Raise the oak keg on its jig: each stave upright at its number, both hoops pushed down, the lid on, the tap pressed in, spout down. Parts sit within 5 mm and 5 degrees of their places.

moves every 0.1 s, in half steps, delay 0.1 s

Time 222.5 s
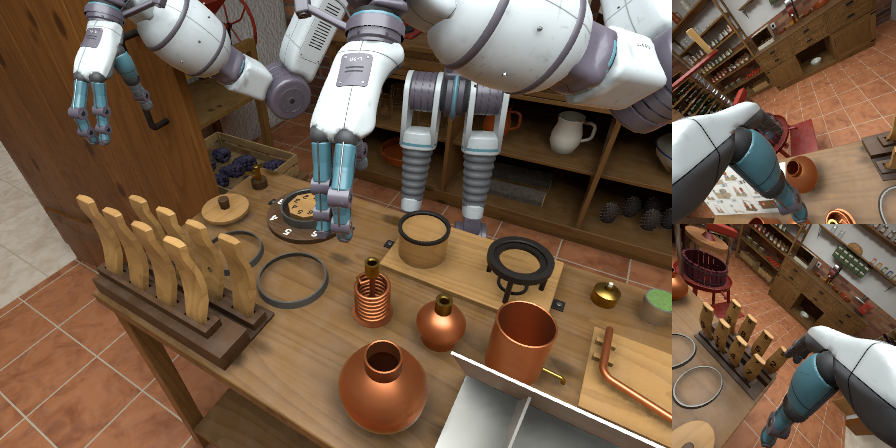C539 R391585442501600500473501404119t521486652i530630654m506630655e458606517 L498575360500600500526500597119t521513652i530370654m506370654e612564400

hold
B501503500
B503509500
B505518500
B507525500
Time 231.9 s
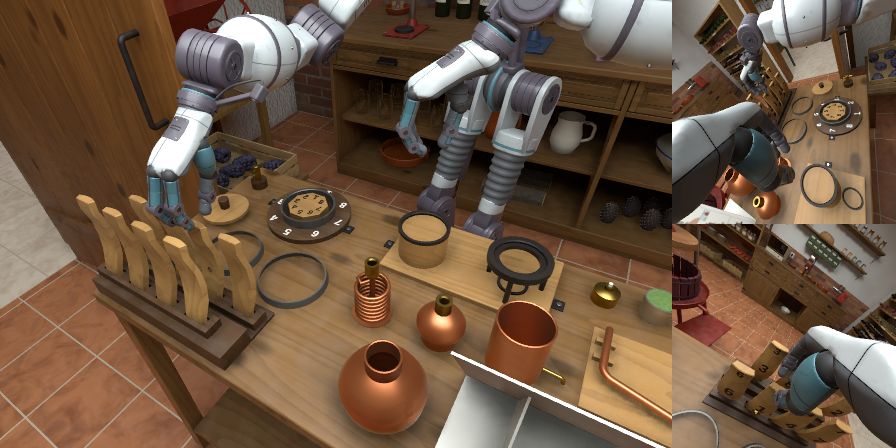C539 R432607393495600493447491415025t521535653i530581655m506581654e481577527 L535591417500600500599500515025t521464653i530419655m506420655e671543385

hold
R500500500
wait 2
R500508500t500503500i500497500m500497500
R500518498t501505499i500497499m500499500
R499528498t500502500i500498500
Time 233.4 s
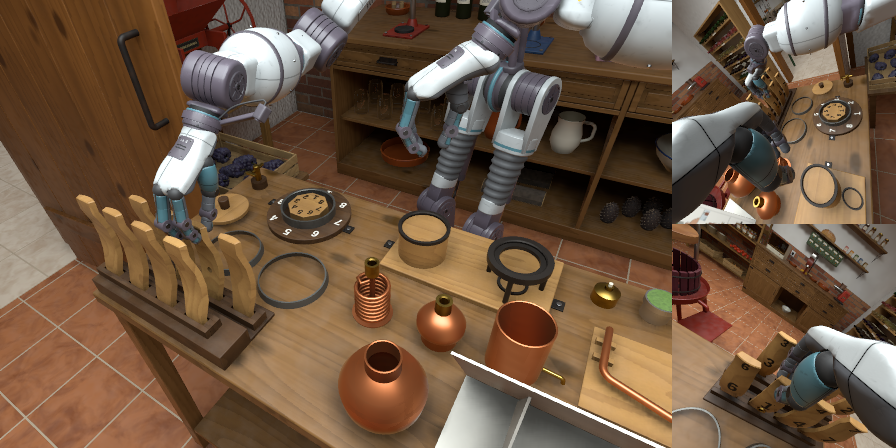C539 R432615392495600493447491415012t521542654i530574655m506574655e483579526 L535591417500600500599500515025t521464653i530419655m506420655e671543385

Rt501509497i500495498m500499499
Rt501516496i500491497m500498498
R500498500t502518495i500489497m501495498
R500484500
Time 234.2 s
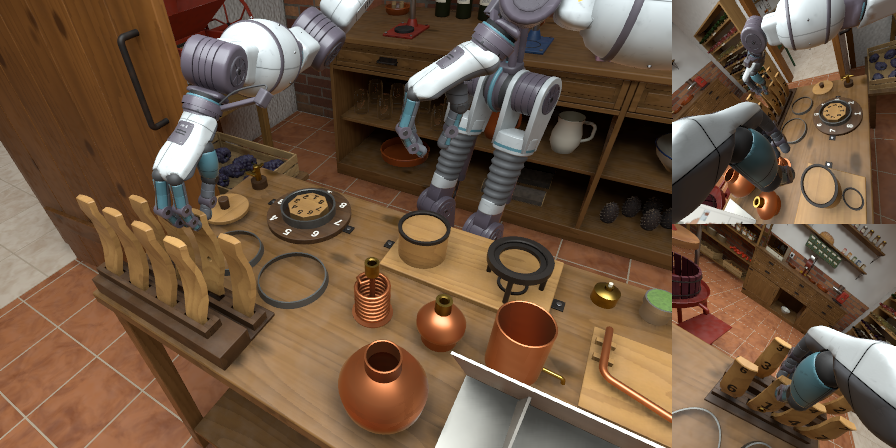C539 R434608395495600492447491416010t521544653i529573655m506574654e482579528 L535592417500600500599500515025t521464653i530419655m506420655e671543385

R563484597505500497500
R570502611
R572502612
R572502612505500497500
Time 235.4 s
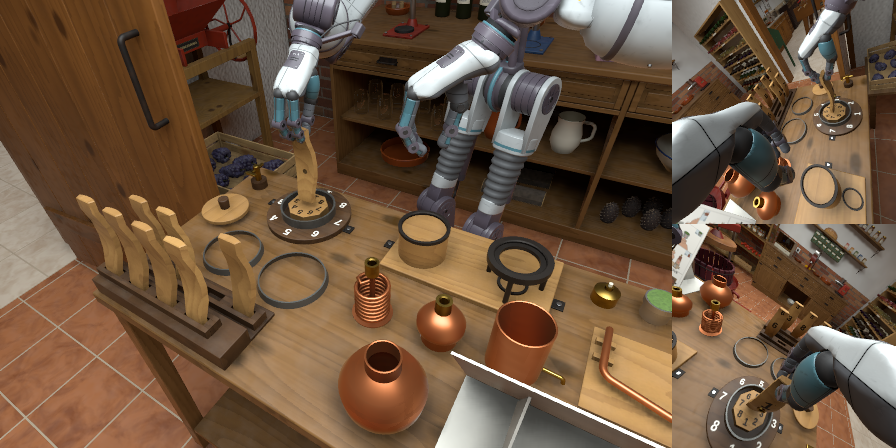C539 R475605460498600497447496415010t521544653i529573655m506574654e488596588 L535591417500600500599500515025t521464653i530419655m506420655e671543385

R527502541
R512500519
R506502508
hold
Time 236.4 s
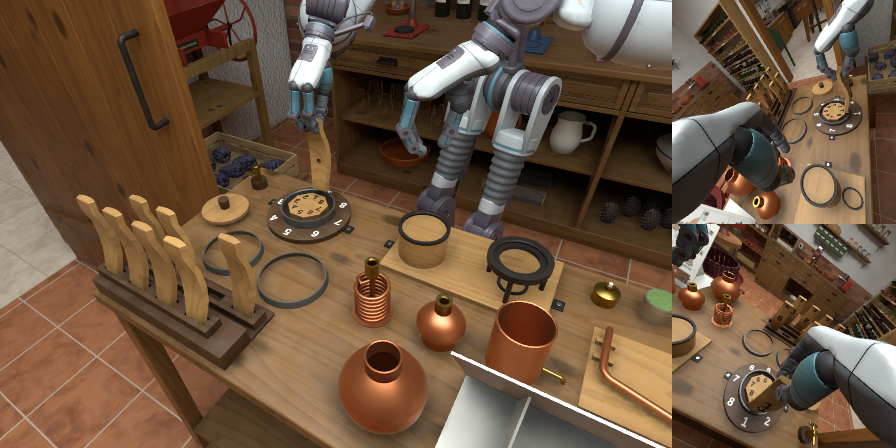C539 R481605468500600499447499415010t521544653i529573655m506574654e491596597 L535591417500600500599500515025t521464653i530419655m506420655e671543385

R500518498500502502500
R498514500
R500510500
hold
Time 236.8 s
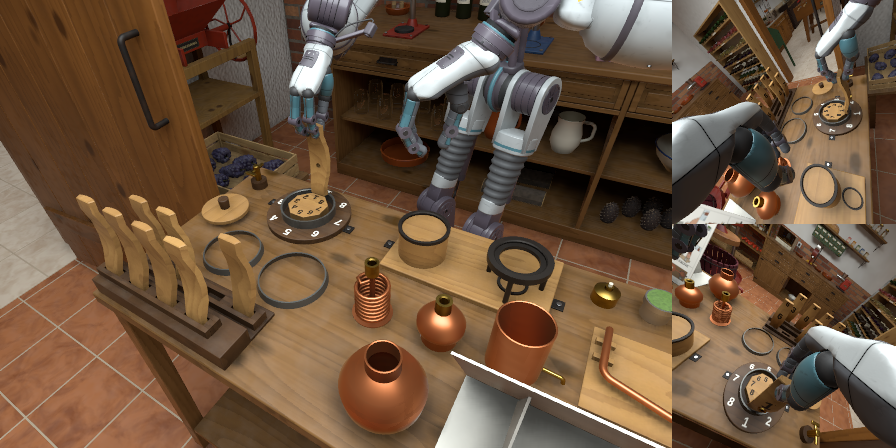C539 R481608468499600499446498416010t522544653i529573655m506574654e492597598 L535592417500600500599500515025t521464653i530419655m506420655e671543385

hold
hold
R501506502498500500500
R503514505498500501500
R503520505498500501500
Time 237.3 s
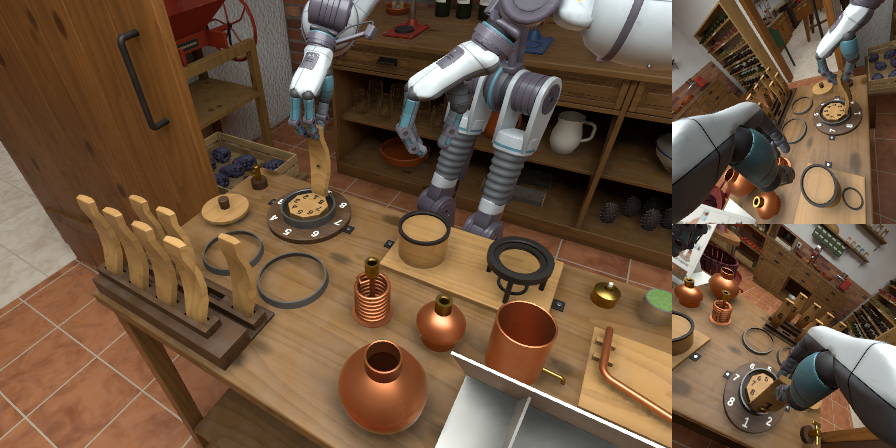C539 R481610468499600498446498416010t522544653i529573655m506574654e493597599 L535591417500600500599500515025t521464653i530419655m506420655e671543385

R503518505498500501500t502512496i500492497m500496498
R501512504498500501500t501504499i500497499m500499499
Rt500499500i500501500m500501500
R500500500
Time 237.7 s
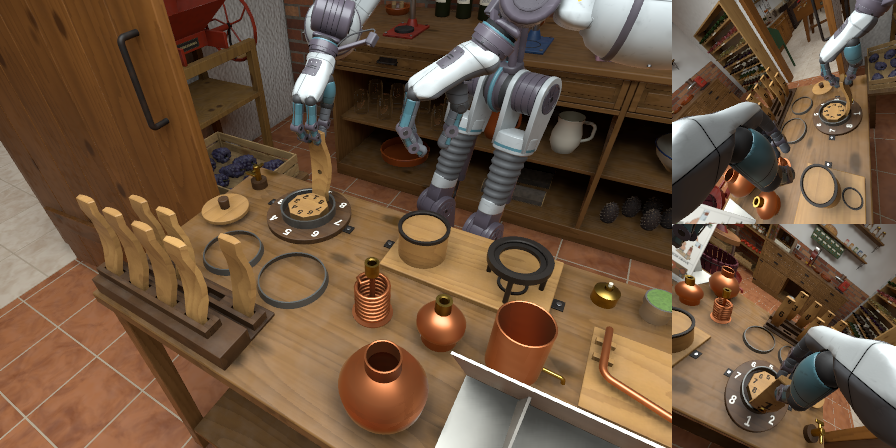C539 R482613469498600497446496416011t522543653i530573655m506574654e495598602 L535591417500600500599500515025t521464653i530419655m506420655e671543385

Ri500501500m500501500
Rt500499500m500501500
Rt500497500i500503500m500503500
Rt500497500
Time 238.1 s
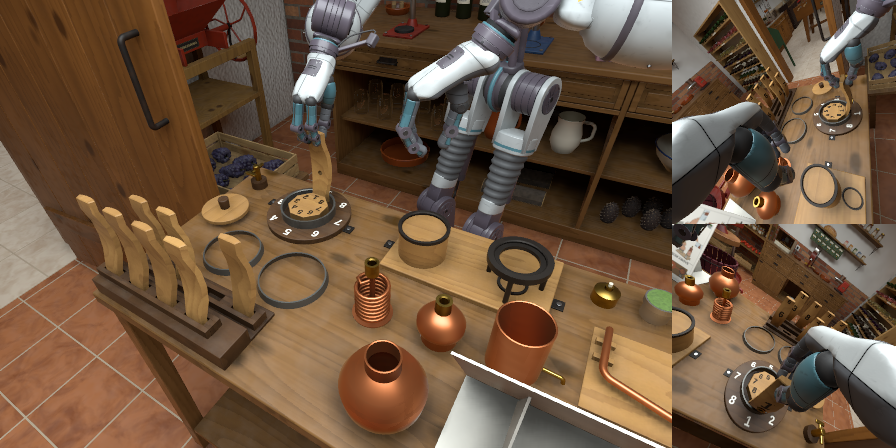C539 R482613469498600496446496416014t521541653i530575655m506576654e495598602 L535592417500600500599500515025t521464653i530419655m506420655e671543385

Rm500501500
hold
R500498500t500498500i500501500m500501500
R500484500t500496500i500503500m500503500
R497466497
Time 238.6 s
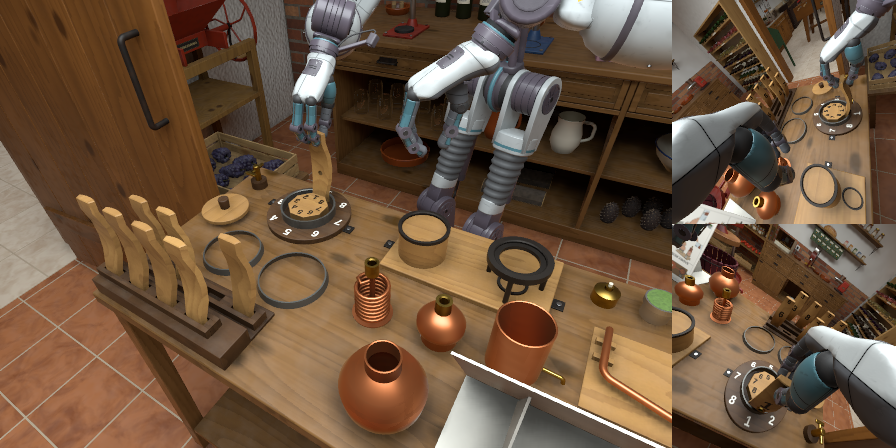C539 R482613469498600496446496416020t521538653i530578655m506578654e495598602 L535592417500600500599500515025t521464653i530419655m506420655e671543385

R477444484
R454436471
R422452449
R398480435500500500500
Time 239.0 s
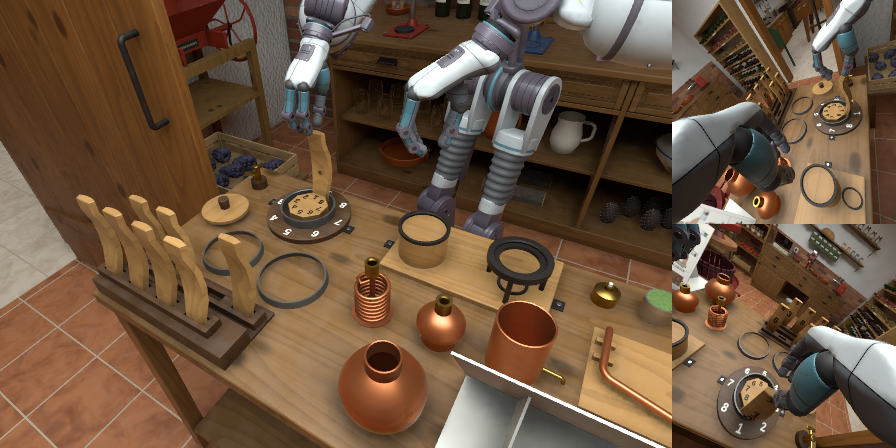C539 R477603466498600496446495416026t521535653i530581655m506581654e490595596 L535591417500600500599500515025t521464653i530419655m506420655e671543385

R388494428498500501500
R386494428
R386492428e460470433
R384492427
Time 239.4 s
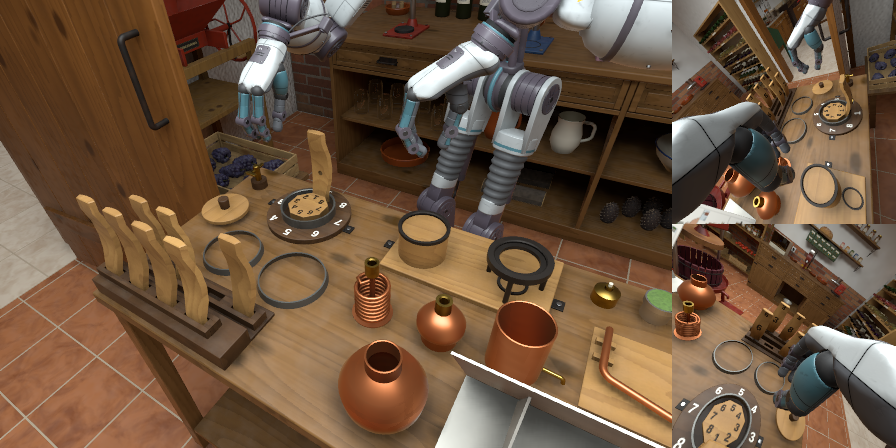C539 R455600452498600496446495416026t521535653i530581655m506581654e482591582 L535592417500600500599500515025t521464653i530419655m506420655e671543385

R384494427497500503500
R386496426
R386496426
R384494427495500503500
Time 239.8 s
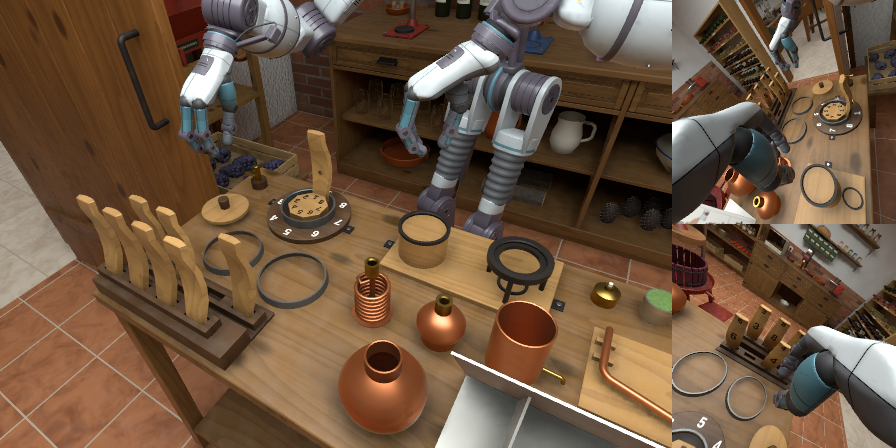C539 R432599437497600496446495416026t521535653i530581655m506581654e474583566 L535592417500600500599500515025t521464653i530419655m506420655e671543385

R383494429
R386494428497500503500
R386494426
R386496428497500503500
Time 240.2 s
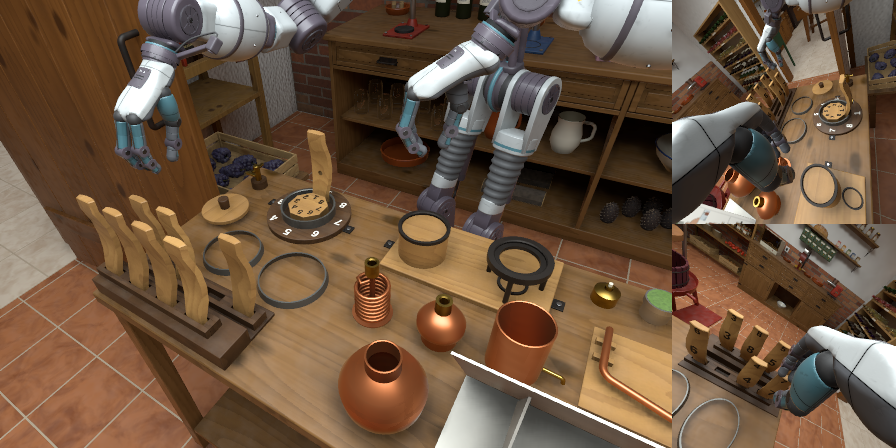C539 R408597422497600495447494416026t521535653i530581655m506581654e469573547 L535591417500600500599500515025t521464653i530419655m506420655e671543385

R392496433
R403496440497500505500
R432504455
R463516475
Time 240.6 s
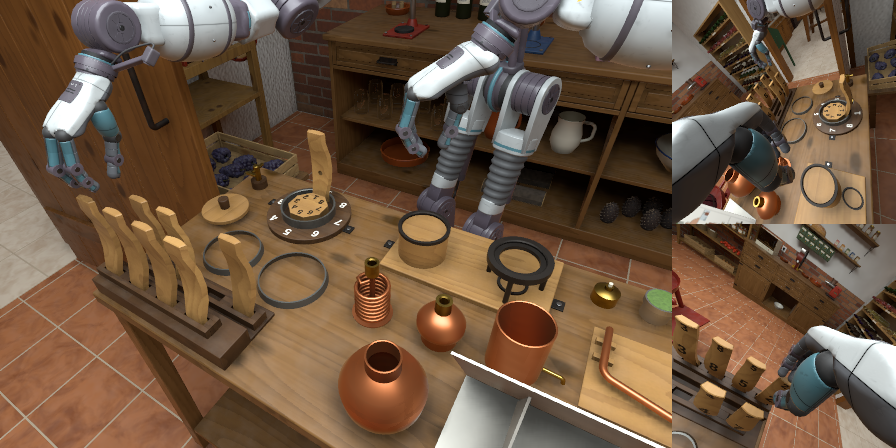C539 R386596408497600494447493415026t521535653i530581655m506581654e467556525 L535592417500600500599500515025t521464653i530419655m506420655e671543385

R484520490
R492512498
hold
hold
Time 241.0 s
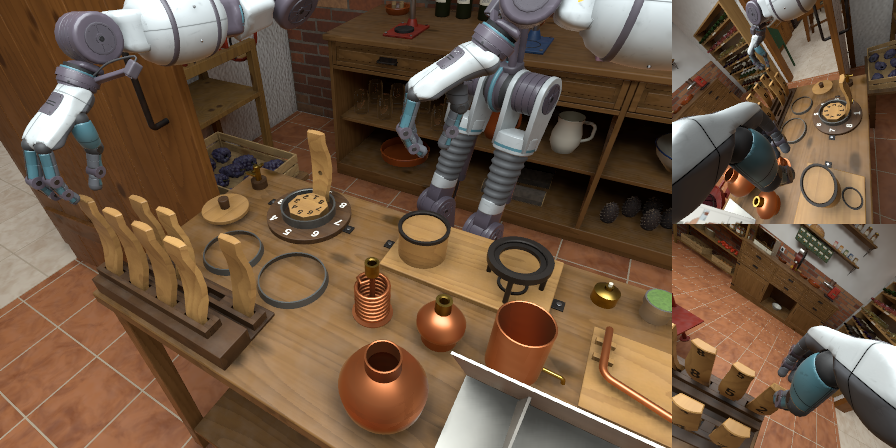C539 R381599404496600493447492415026t521535653i530581655m506581654e467550518 L535592417500600500599500515025t521464653i530419655m506420655e671543385

hold
hold
hold
hold
R498508500t500503500i500497500m500498500
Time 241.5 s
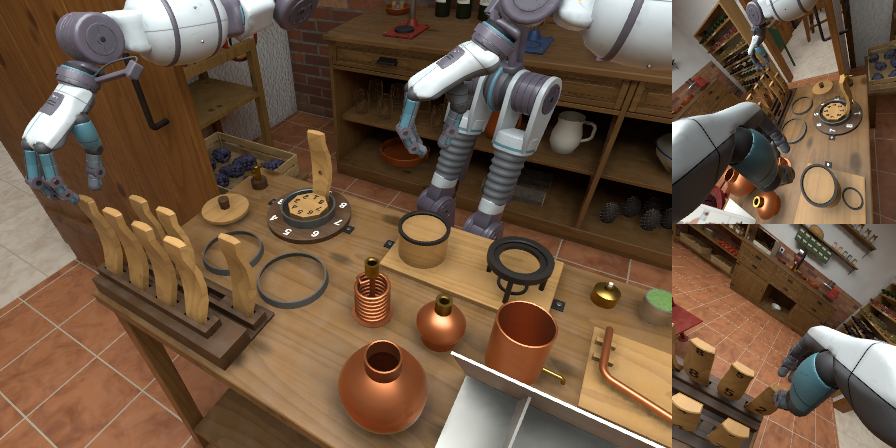C539 R381599404495600493447492415026t521535653i530581655m506581654e467551519 L535591417500600500599500515025t521464653i530419655m506420655e671543385

R498518500t500504499i500497499m500499500
R499530498t501509498i500494498m500498499
R499534498t500501500i500499500m500498500
R500530498t500503500i500498500m500499500
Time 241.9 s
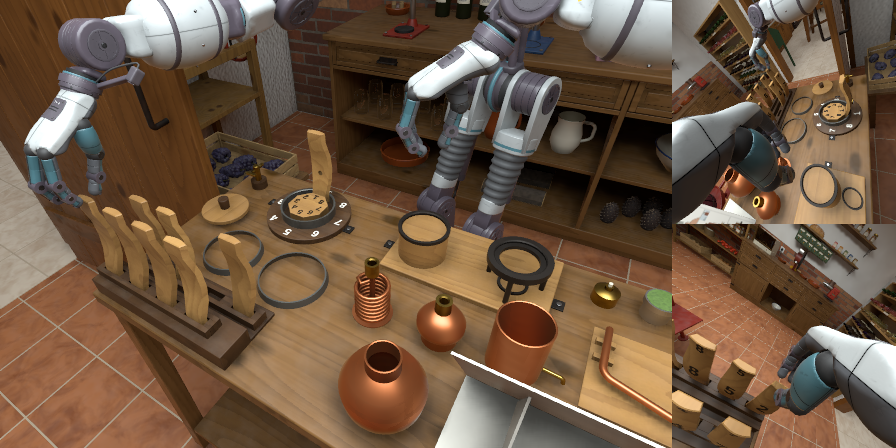C539 R381603404495600493447492415019t521539652i530577654m506579654e468551518 L535592417500600500599500515025t521464653i530419655m506420655e671543385

R500522498t500506499i500496499m500498500
R500514500t501513497i500491498m500496499
Rt501513496i500491498m500495499
Rm500497499
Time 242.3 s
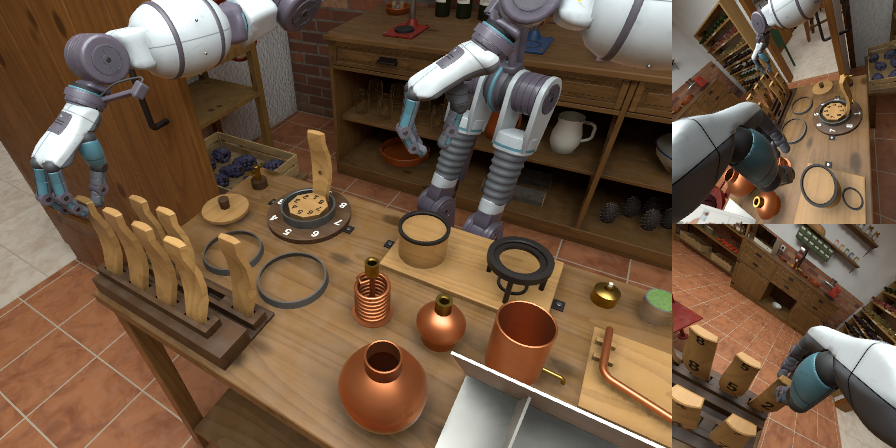C539 R381607404495600493447492415011t522544652i530575654m506577654e469551516 L535591417500600500599500515025t521464653i530419655m506420655e671543385

R500500500t501512496i500490497m500496499
R500486502
R501464502
R503424505
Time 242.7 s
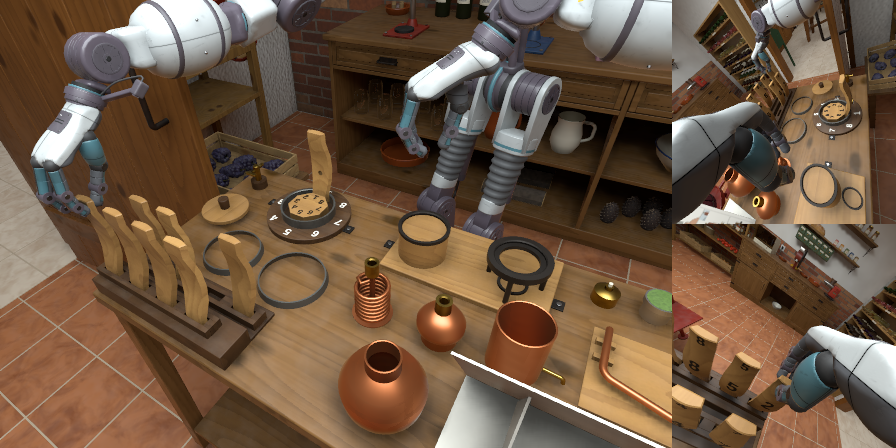C539 R381606404495600493447492415010t522544652i530574654m506575654e469552517 L535592417500600500599500515025t521464653i530419655m506420655e671543385

R504394507e476478525
R506374510
R508368510
R508366510
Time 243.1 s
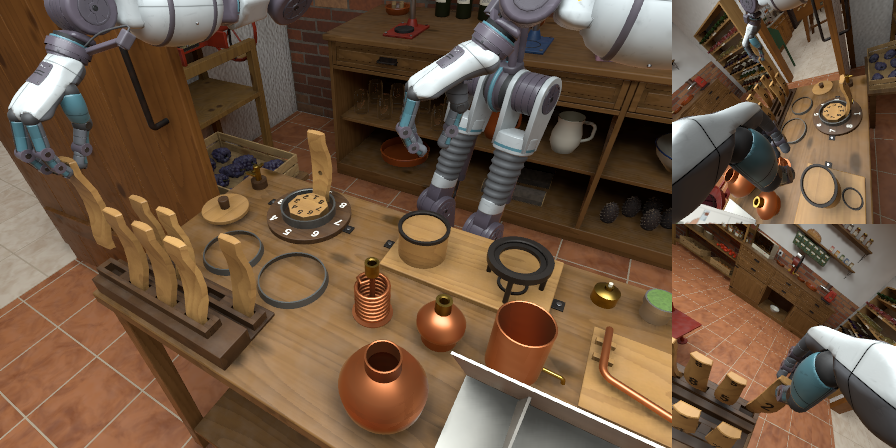C539 R382584405495600493447491416010t521544652i530573654m506575654e465548521 L535591417500600500599500515025t521464653i530419655m506420655e671543385

R511372513
R535398535500494498500
R564430560502488499500
R587468582503484497500
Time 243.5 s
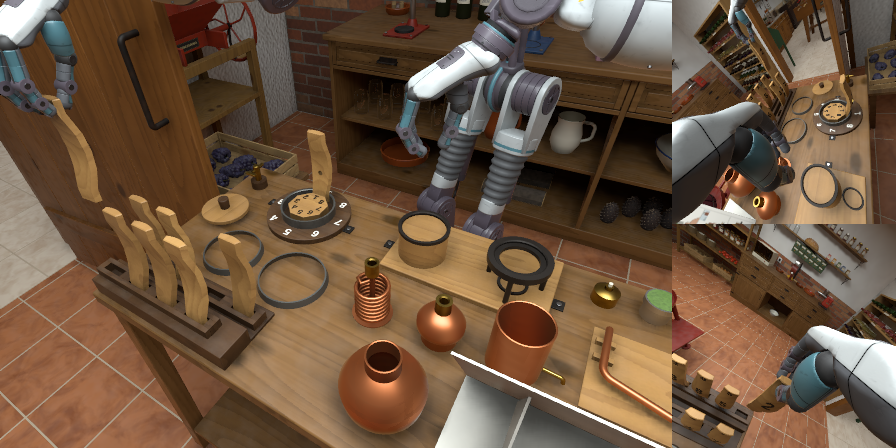C539 R387560410495600493449491414010t521544652i530573654m506575654e460543526 L535592417500600500599500515025t521464653i530419655m506420655e671543385

R596488590503480497500e490560602
R599500593503480497500e496556606
R602502592503480497500
R602500590503480497500
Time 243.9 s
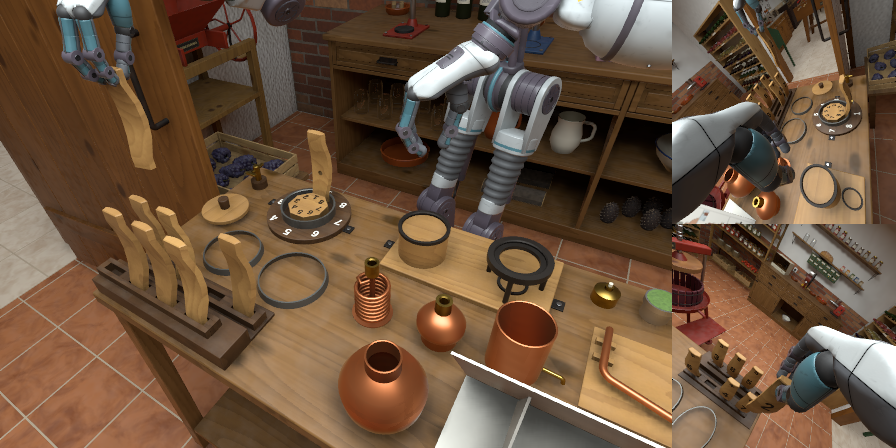C539 R406557429495600493460492408010t521544652i530573654m506575654e458555546 L535591417500600500599500515025t521464653i530419655m506420655e671543385

R602502590503480495500
R602502592503480495500
R602502592503480495500
R600502591505480495500
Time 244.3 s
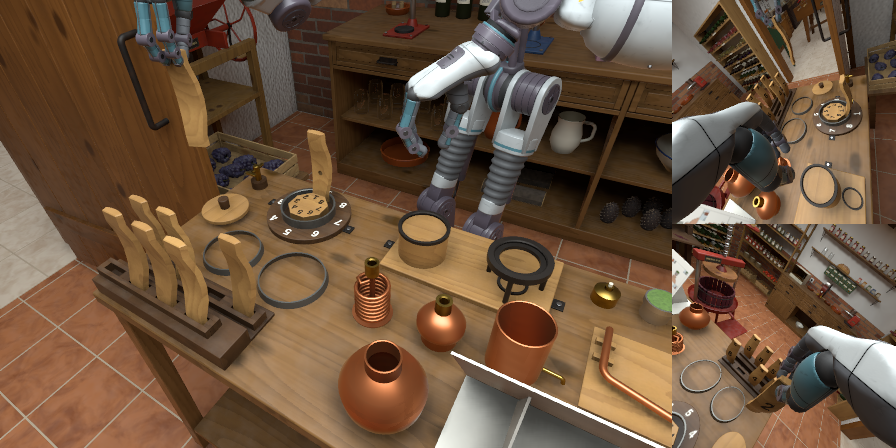C539 R427557448497600494473493404010t521544652i530573654m506575654e460564566 L535591417500600500599500515025t521464653i530419655m506420655e671543385

R600502591505478495500
R600502591503478497500
R599514587503480497500
R578550570505478497500
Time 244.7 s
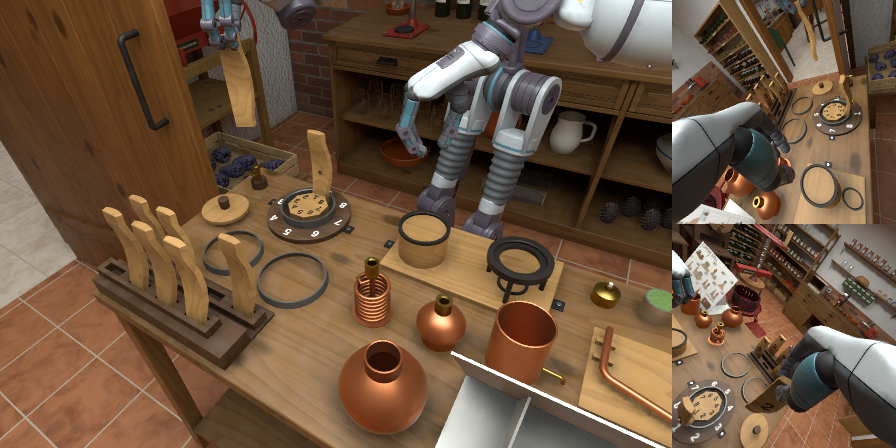C539 R448557466498600495487494401010t521544652i530573654m506575654e463568584 L535592417500600500599500515025t521464653i530419655m506420655e671543385

R551590547505476495500
R524624522503478495500
R507634506503480497500
R500636500502480499500e543542525
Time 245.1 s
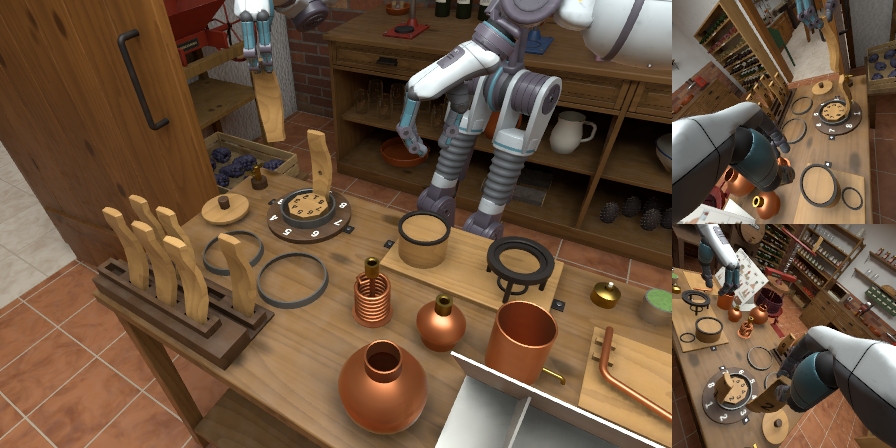C539 R457577475500600497503497400010t521544652i530573654m506576654e470574599 L535592417500600500599500515025t521464653i530419655m506420655e671543385

R505630497502480499500
R535610490502480500500t502512497i499490497m501495498
R559578483502482500500
R562540482500486500500
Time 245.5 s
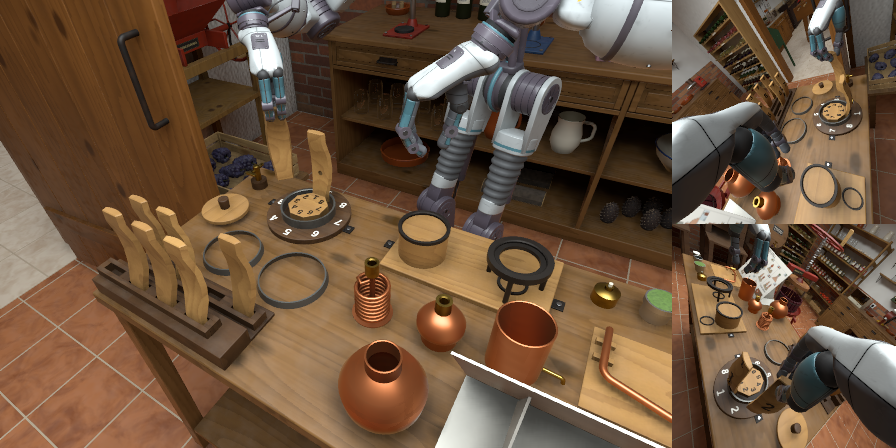C539 R461602474501600499517499402010t521544652i530573654m506575654e478582603 L535592417500600500599500515025t521464653i530419655m506420655e671543385

R544518488500492500500
R524504493
hold
R502498500
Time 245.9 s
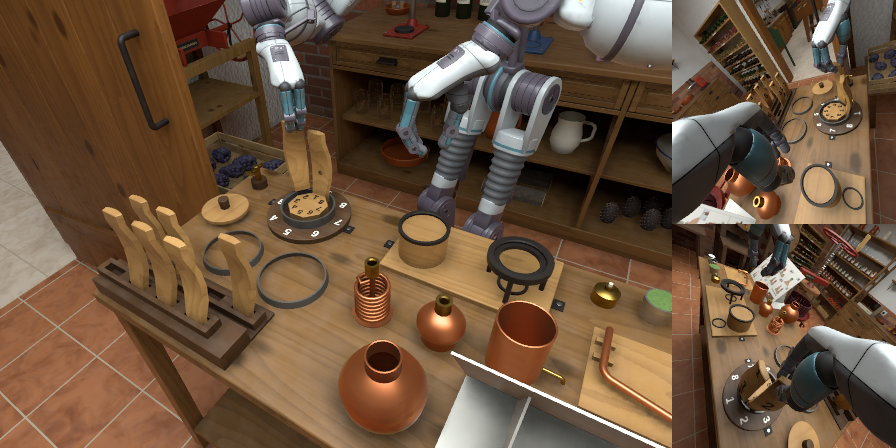C539 R469605471501600499522499402010t521544653i530573654m506575654e481586602 L535591417500600500599500515025t521464653i530419655m506420655e671543385

R500500500
hold
hold
hold
R503502497502504500500
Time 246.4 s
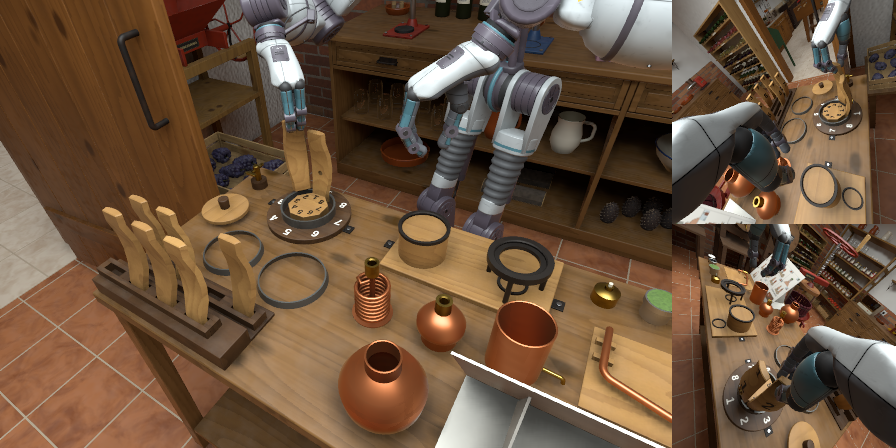C539 R469605471501600499522499402010t521544653i530573654m506575654e481586602 L535592417500600500599500515025t521464653i530419655m506420655e671543385

R507504496501506502500
R510510494501508502500
R509514496501508502500
R507516497
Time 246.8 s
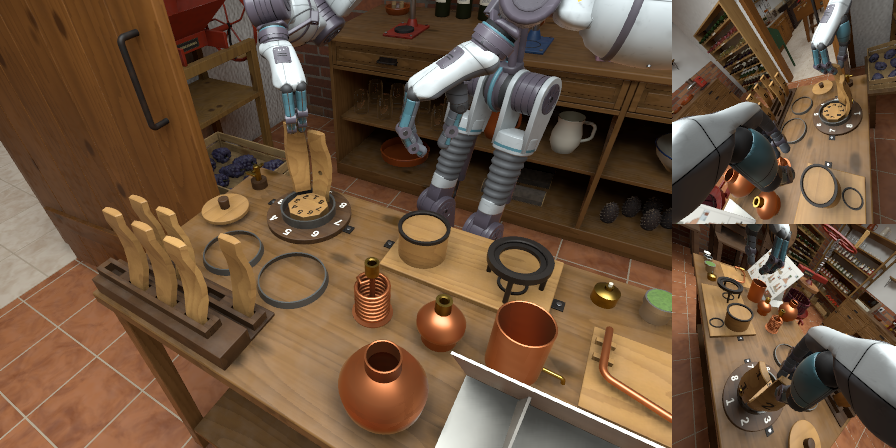C539 R470606471500600500519500402010t521544653i530573654m506575654e482587601 L535592417500600500599500515025t521464653i530419655m506420655e671543385

R502514499
R500508500
Rt503513496i500491497m500496498
hold
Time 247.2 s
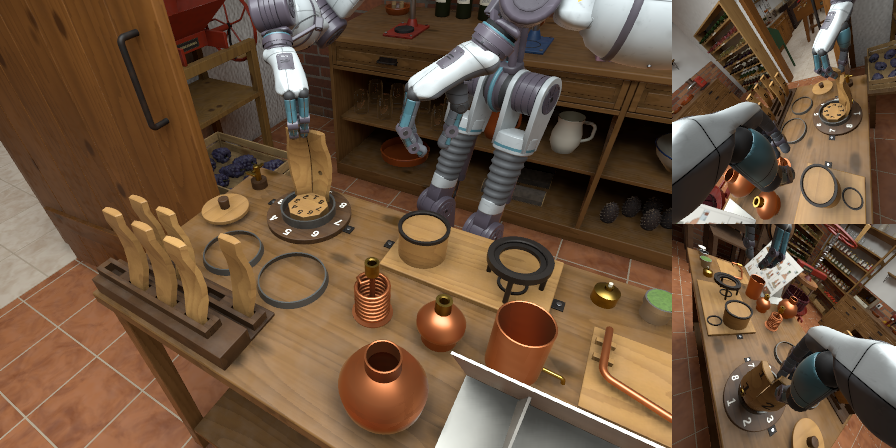C539 R471609470499600500516500401010t521544653i530573654m506575654e483588601 L535592417500600500599500515025t521464653i530419655m506420655e671543385

hold
R500508502498500500500
R499516504
R498520508496500499500
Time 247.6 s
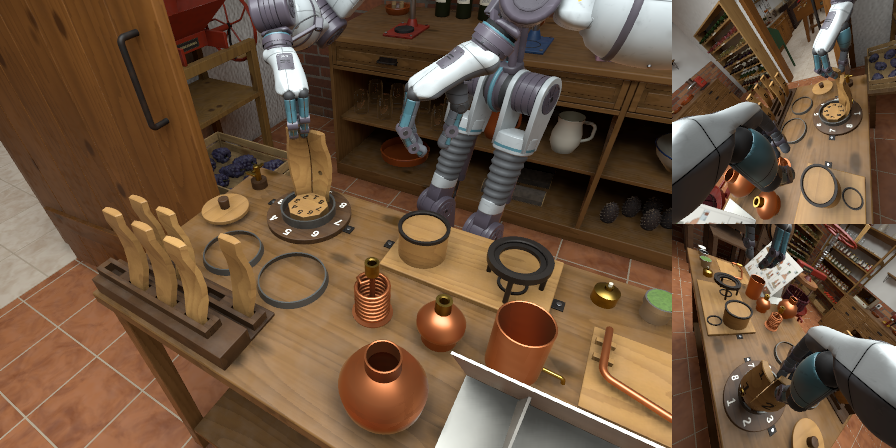C539 R471610470499600500516500401010t522544653i530573654m506575654e483588602 L535591417500600500599500515025t521464653i530419655m506420655e671543385

R499518506496500499500t502510497i500493498m500497499
R499512504t501503499i500498499m500499500
Rt500499500i500501500m500501500
hold
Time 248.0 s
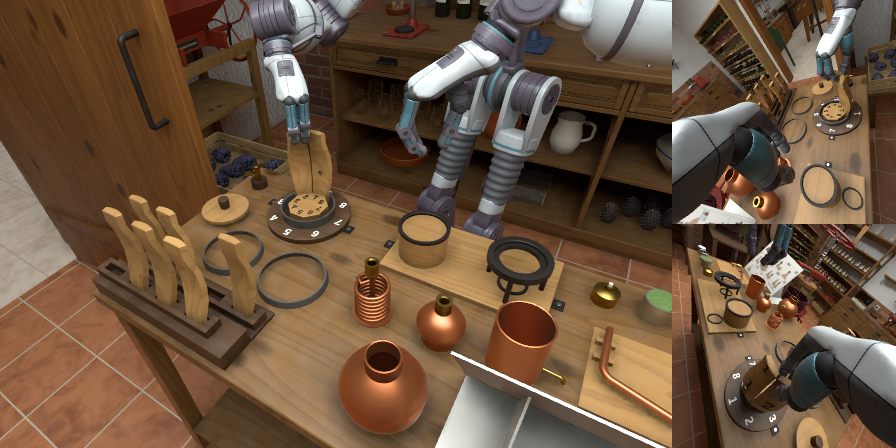C539 R471613472500600498516498401011t522543653i530573654m506575654e485589604 L535591417500600500599500515025t521464653i530419655m506420655e671543385

Ri500501500m500501500
Rt500499500i500501500m500501500
Rt500498500i500502500m500502500
hold
R500498500t500498500
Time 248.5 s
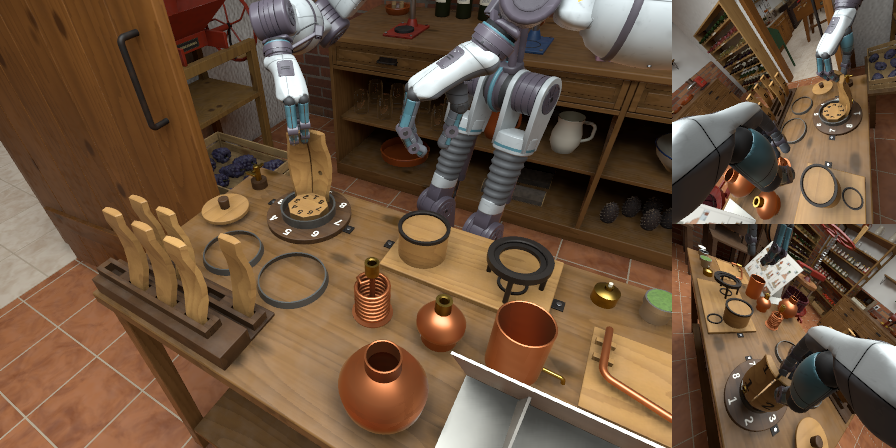C539 R471613472500600498516498401015t522541653i530576654m506577654e485589604 L535592417500600500599500515025t521464653i530419655m506420655e671543385

R500484500t500495500i500504500m500504500
R499466496m500503500
R489444475500506500500
R479436448498512500500
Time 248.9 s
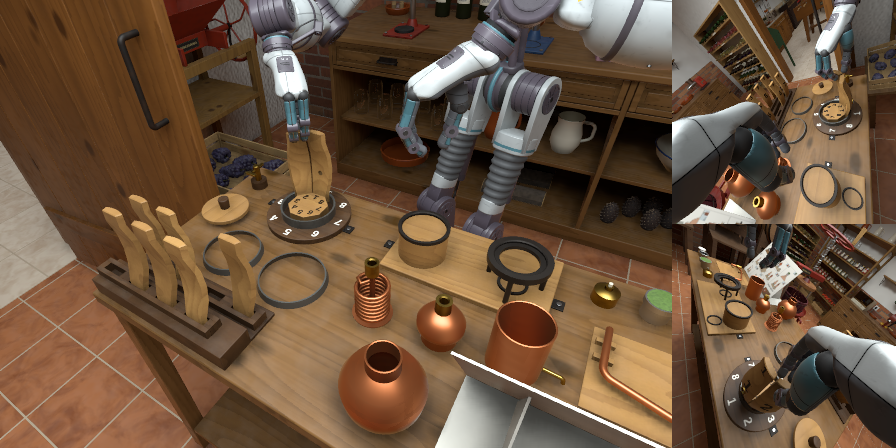C539 R471610471500600498516498401023t521537653i530579654m506581654e484588604 L535591417500600500599500515025t521464653i530419655m506420655e671543385

R465452414498518500500
R455478387498524500500
R452492374498526501500e493512373
R450492371498526501500e497508372
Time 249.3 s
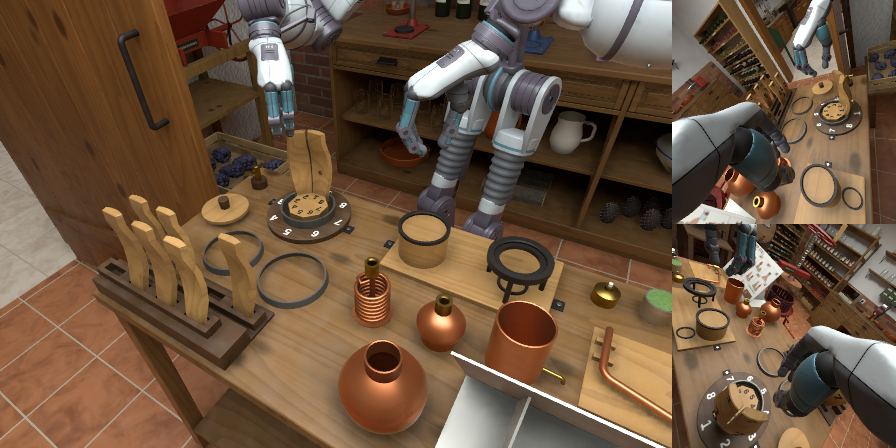C539 R464601455500600497504497400025t521536653i530580654m506581654e479588586 L535592417500600500599500515025t521464653i530419655m506420655e671543385

R450494373497526503500
R447492375497528503500
R449492375495528503500
R450494373495528503500
